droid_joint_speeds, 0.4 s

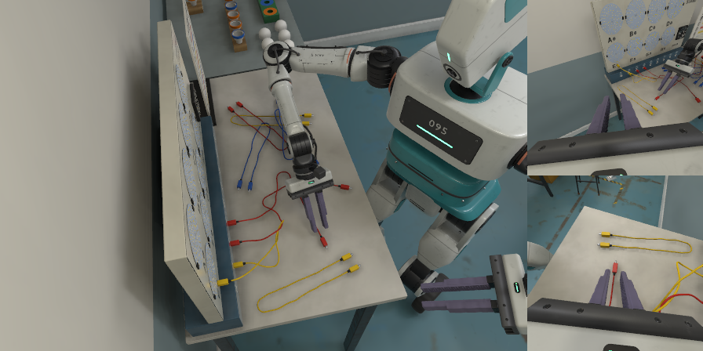R joints 79 64 -99 125 -100 43 -9, 403 -121 52, 20 54 -82, 94 -35 0, 24. L joints 141 90 -126 124 -64 44 -21, 463 227 307, 56 -66 -50, -76 -64 0, 24. Torso joints 343. Base. Camera 829 247 1087, -33 -49 -81, -76 65 -8

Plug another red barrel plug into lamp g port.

[-0.14, -0.26, -0.03, -0.18, -0.20, -0.10, 0.12, 0.81, 0.00, 0.00, 0.00, 0.00, 0.00, 0.00, 0.01, 0.81, 0.000, 0.000, 0.000, 0.000]
